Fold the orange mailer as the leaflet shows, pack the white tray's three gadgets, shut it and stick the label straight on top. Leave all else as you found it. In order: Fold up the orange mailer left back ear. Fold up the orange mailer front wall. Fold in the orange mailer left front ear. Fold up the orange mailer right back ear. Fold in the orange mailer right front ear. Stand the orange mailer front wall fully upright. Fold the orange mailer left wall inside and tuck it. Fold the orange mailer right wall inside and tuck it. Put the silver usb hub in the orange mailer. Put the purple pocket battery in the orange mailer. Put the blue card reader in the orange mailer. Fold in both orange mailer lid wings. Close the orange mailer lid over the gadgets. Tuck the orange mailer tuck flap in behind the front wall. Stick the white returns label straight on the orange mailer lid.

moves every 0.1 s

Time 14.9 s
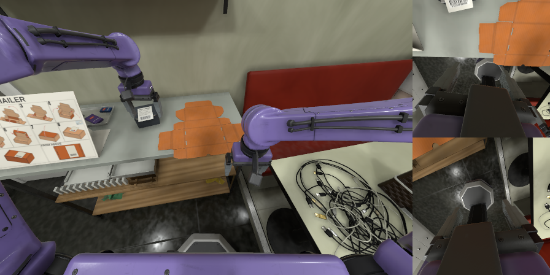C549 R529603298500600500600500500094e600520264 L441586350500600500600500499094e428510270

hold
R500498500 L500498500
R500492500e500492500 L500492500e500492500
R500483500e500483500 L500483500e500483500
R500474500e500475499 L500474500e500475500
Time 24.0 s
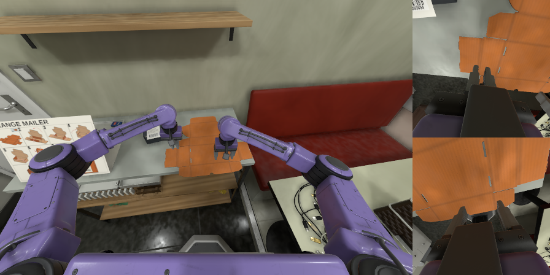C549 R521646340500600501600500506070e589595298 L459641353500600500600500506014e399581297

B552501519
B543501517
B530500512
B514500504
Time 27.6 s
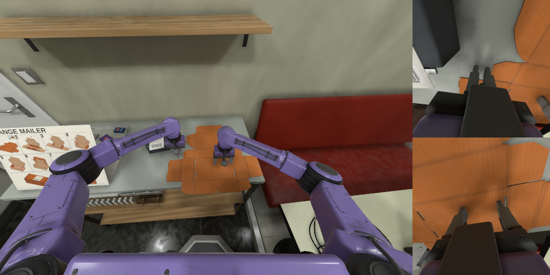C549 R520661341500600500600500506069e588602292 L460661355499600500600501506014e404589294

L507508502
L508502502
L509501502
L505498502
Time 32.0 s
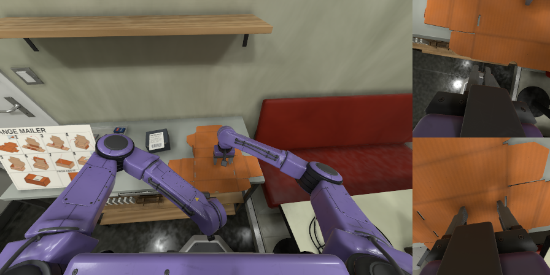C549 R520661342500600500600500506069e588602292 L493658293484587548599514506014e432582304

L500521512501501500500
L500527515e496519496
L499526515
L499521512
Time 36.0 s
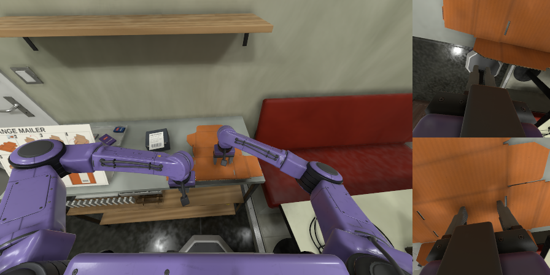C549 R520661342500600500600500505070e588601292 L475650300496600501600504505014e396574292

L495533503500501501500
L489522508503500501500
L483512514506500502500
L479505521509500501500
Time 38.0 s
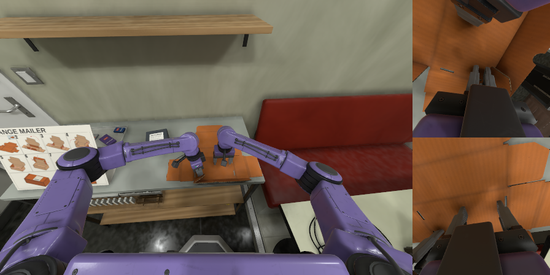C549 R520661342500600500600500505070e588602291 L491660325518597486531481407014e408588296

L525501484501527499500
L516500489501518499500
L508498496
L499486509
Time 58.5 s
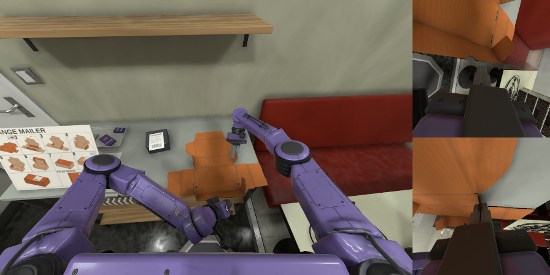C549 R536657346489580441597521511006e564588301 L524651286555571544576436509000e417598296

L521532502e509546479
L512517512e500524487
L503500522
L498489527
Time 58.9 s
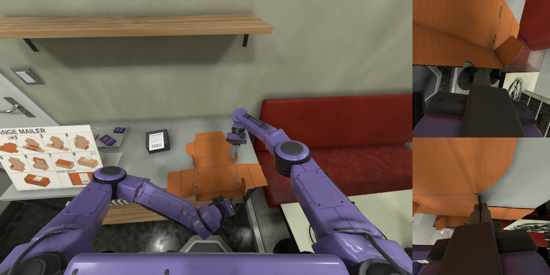C549 R536657346489580441597521511006e563588301 L528656291555571544576436509000e418608291

R500499501 L497486527
R500498503504500498500 L497488527
R500497507508500496500 L498492528
R499496513514501495500 L497496531
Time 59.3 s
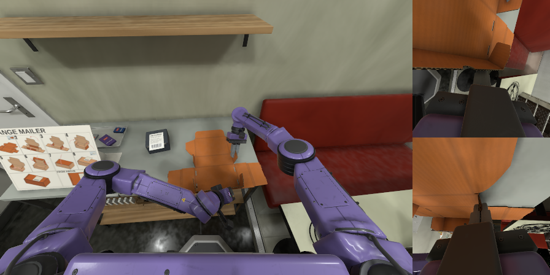C549 R536657348491584446598518511006e566586302 L527652300555571544576436509000e415602293

R497495518518501495500 L497498533
R496494521524501494500 L496499533
R496493520528502493500e536475497 L496499531
R497493515531503493500 L497499524
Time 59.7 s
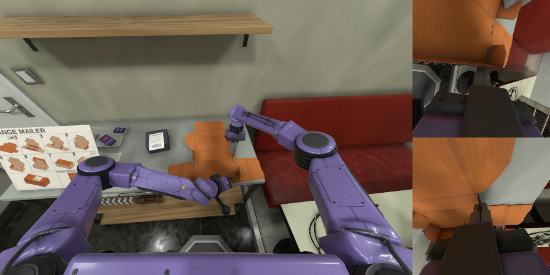C549 R535654355498596471599506512006e575578301 L526652310555571543576436509000e413598294

R498494509532503495500 L498499518
R500494501534502498500 L499500510
R500495494535501501500e550479479
R501496489535500503500e549486476
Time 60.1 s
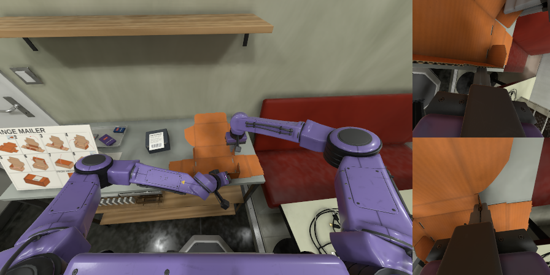C549 R535652355500599510600499510006e590569297 L525652314555571543576436508000e413596295

R500497487535499504500e543493476
R500499487535499505500e538499476
R500500486535499504500e531507479
R499501487533499504500e526515482 L500499501
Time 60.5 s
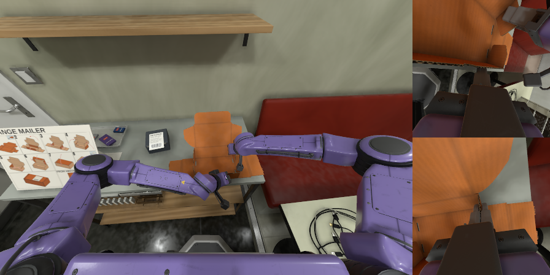C549 R536652351496587550600499510006e604568289 L525652314555571543576436508000e413596295

R499502488530499504500e520521484 L500499502e501499500
R499503489527499503500
R499503491524499503500 L500501502
R499503493520499502500
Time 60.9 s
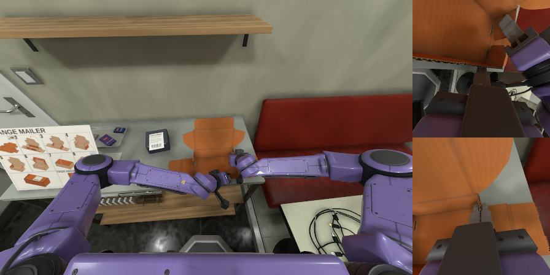C549 R535653348493567574599500510006e609575284 L525652314555571544576436509000e412596295

R500503494517499502500
R500502496512500501500
hold
R500501499502500500500
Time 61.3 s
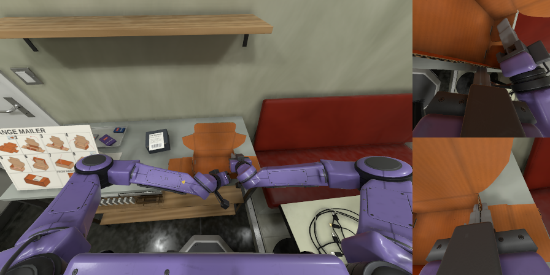C549 R535653347492557582599500510006e610580283 L525652314555571544576436509000e413596295

hold
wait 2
R500502499502500500500
R500502498504500500500 L498499499
L488496491500500501500
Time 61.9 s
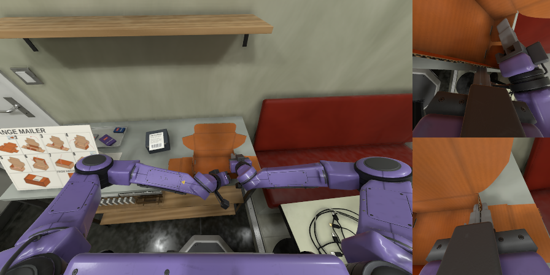C549 R535653347491555583599500511006e610581282 L525652314555571544576436509000e413596295

L475492483499501503500
R500502499502500500500 L457486478497502507500
L443481478495502511500
L433478481492503514500
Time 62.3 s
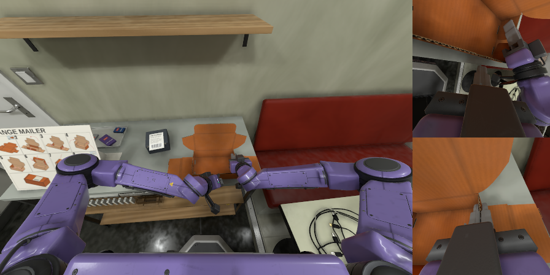C549 R535653347491555583599500511006e611581282 L513648308551576541580441509000e403591292

L430480484489503516500e450458476
L428486496489504518500e454462471
L427493507489504520500e461468470
L425498517488505521500e468471471
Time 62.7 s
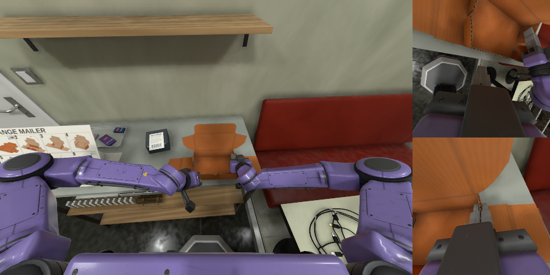C549 R535653347491555583599500511006e611581282 L488643306536588530591459511000e387577283

L425500521486505521500e474477474
L426504523485504519500e479484478
L427508524486503517500e485492481
L429513526487502515500e488497485
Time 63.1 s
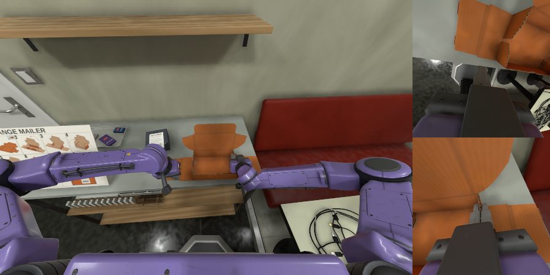C549 R535653347491555583599500511006e611581282 L463644313517598514598482511000e379572274

L431518527489501513500
L438525528490501511500
L448529527492501509500
L466523519495500507500
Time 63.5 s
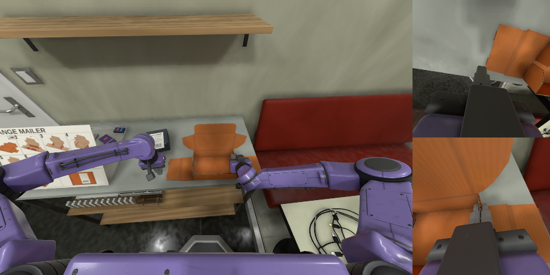C549 R536653347491555583599500511006e611581282 L442651322504600502599496511000e377572272

L483513510498500504500
hold
hold
hold
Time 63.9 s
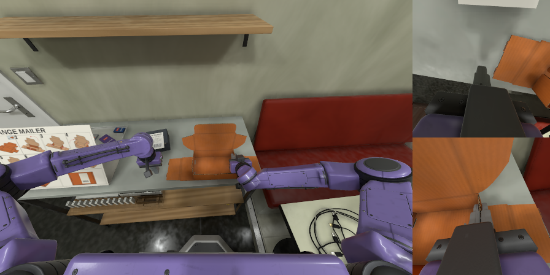C549 R535653347491555583599500511006e611581282 L438654325501600500599499511000e377573273

R500503500 L498509513500504501540
R500504500 L495518523500507501540
L497523522500507501540e511511514
L500522513500504500522e508513509
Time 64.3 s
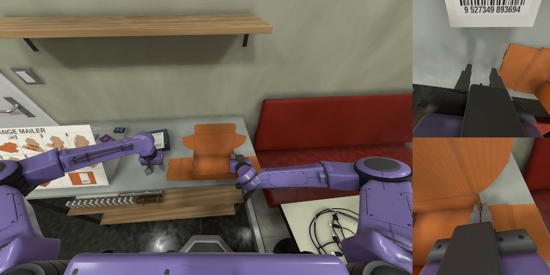C549 R535653347491555583599500511006e611581282 L437659330499600500600501505043e380574276

L504514505e505510505
L506507502501500500500e504505504
L508502501e504499505
L510500501e504500505
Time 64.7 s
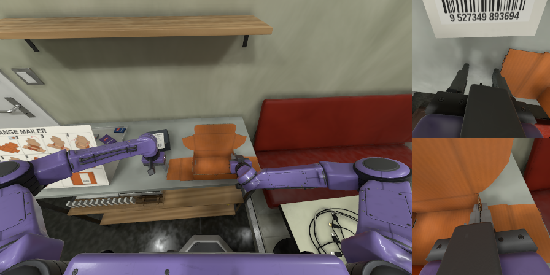C549 R536654347491555583599500511006e611581283 L438663332499600500600501504055e382577278

L509497501e503498504
L505494501500500499500
L505491500500500493500
L507490500500500486500
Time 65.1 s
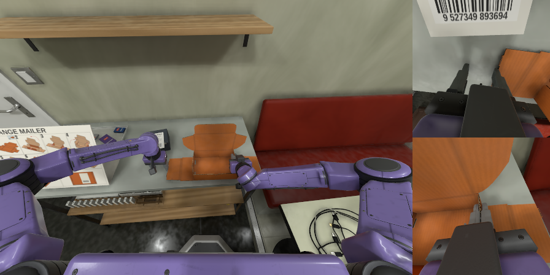C549 R536653347491555583599500511006e611581282 L440661332500600500600500504055e382576278

L510488500500500480500
L513488500501500477500
L518488500501500475500
L522490501501500476500
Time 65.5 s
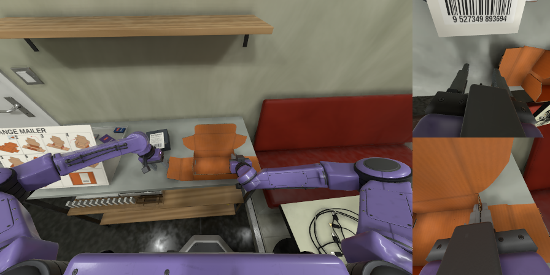C549 R536653347492555583599500510006e611581283 L442657332524597501597476504054e377576272

L526494501501500478500
L529499502501500481500
L528504501500500485500e502512501
L524503502500500488500e502511501
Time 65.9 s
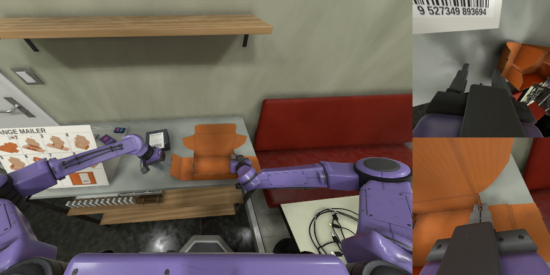C549 R536653347492555583600500510006e610581283 L450656332546589502589454503056e375579269

L520496501500500489500
L519489501501500488500
L523484501501500489500
L522483501500500491500
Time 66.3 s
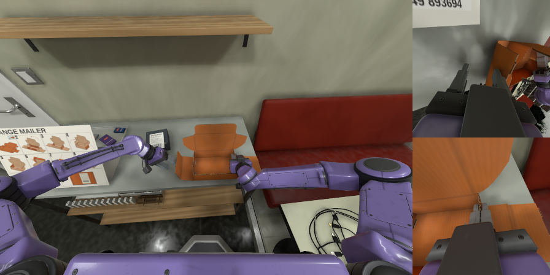C549 R536653347492555583599500510006e611581283 L457653332557582503582443503055e376581269

L516488501
L508493501500500497500
hold
L501499501
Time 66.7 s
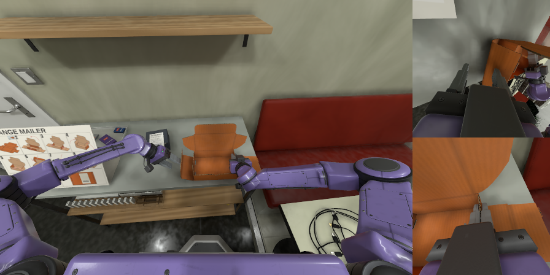C549 R536653347492555583600500510006e611581283 L461650332561579502579439503056e376581270

hold
hold
L516495501500500497500
L532489502500500494500
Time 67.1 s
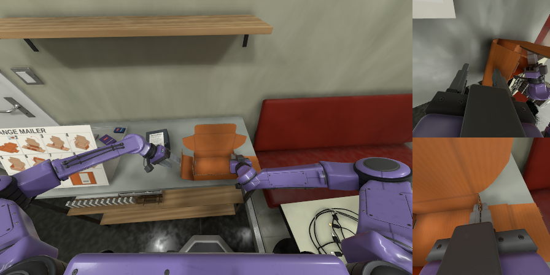C549 R536653347492555583600500510006e611581283 L461649332562578503578438503056e376581270

L549487502500501492500e514507519
L557490501500501493500
L552498500500500497500
L541506500500500502500
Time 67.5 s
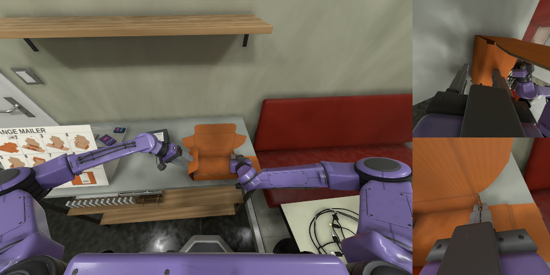C549 R535653347491555583599500511006e611581283 L479645333568573503573432502056e382582277

L526512499500500510500
L514514499500500517500
L507515501504497524500e525481526
L504515504509494529500e527477526
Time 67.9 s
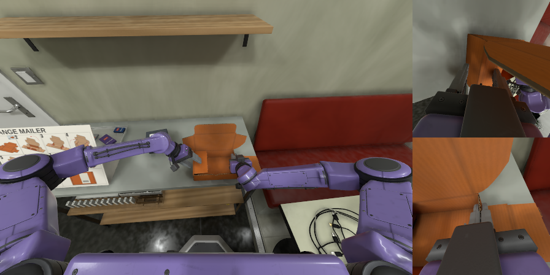C549 R536653347491555583599500510006e611581283 L486649332556583504583444503056e389579285

L502514507517491532500e532474527
L500513510524490533500e538475528
Re499504500 L499512512529491532500e544481527
Re499504500 L498512514532493529500e547490525
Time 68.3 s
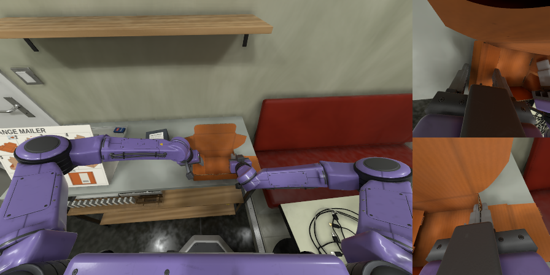C549 R535653347491555583599500510006e610581283 L486654334521594528597477503056e401571295

L496511514532495524500e542500521
L495509512530497518500
L496506508522499511500
hold
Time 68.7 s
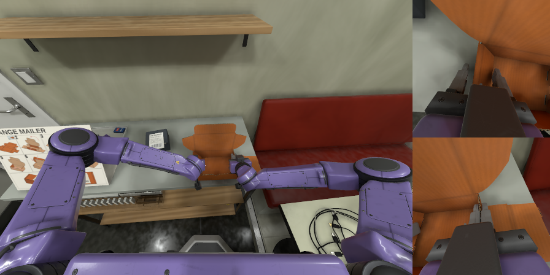C549 R535653347492555583599500510006e610581283 L485657338499581559600499503056e413572300

hold
L499501502
hold
hold
L494500501500499500460
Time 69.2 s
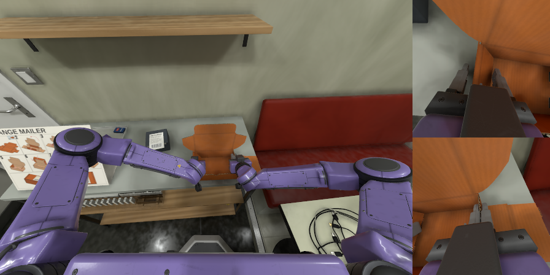C549 R535653347491555583599500510006e610581283 L485657338498579562600500503056e414572300

L490500501499499499460
L489500501499499499460
L493501501500499500490
L498501501500500502492
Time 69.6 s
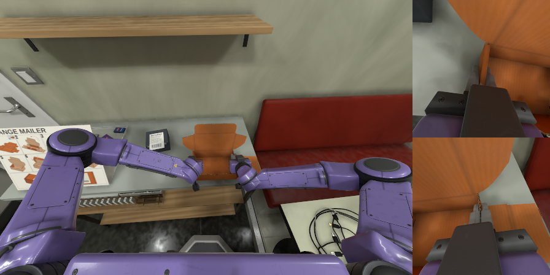C549 R535653347491555583599500511006e611581283 L483657338498579561600499504016e412572300

L500500501500500501484
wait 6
L501500501
hold
hold
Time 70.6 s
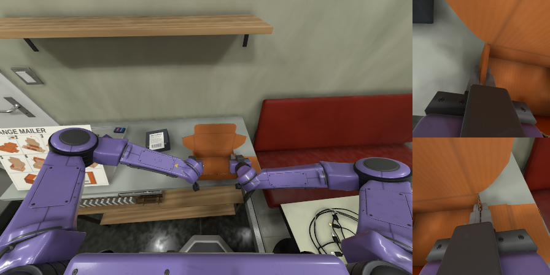C549 R535653347491555583599500511006e611581283 L483657338497579561600500504013e412572300

L501501501500500499509
L501504501
L501507501
L501509501
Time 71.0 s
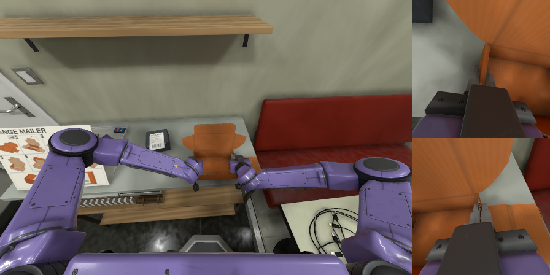C549 R535653347491555583599500511006e611581283 L483658339498579561600499504014e412572300

L501510500
L501511500
L501511500
L501511501
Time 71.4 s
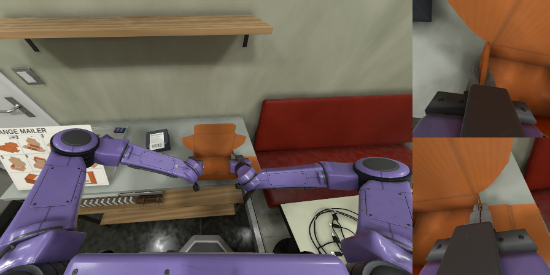C549 R535653347491555583599500511006e611581283 L483659339498579561600500504014e412573300

L501511501
L501512501
hold
hold
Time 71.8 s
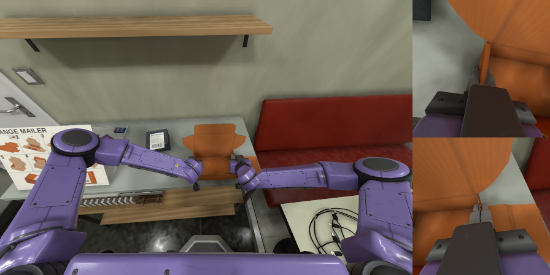C549 R535653347491555583599500511006e611582284 L483659339498580560600500504014e412573301

L500513501
L500514501
hold
hold
